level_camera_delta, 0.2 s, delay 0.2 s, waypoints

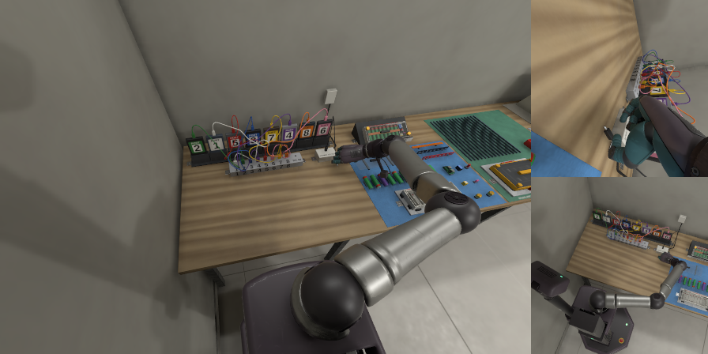R 341 727 655, -10 82 56, -98 0 -17, 13, tips 18 27 107, 17 66 108, 6 44 75, -10 40 66, -22 39 60. Base. Camera 765, 0 79 61, 100 0 0

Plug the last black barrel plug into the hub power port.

R498506504500499501501t500500500i500500500m499500500r500501499l500500500 B499500500
